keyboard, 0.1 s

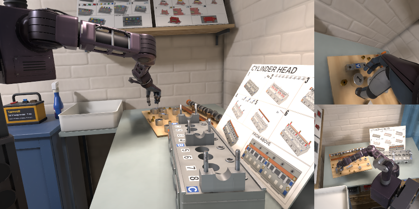R -34 221 1097, 0 100 0, 65 0 76, 44, tips 13 11 104, 20 67 105, 5 67 105, -9 34 55, -18 33 50. Base. Camera 294, -1 21 98, 100 5 0

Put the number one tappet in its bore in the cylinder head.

> d2 f4 w3
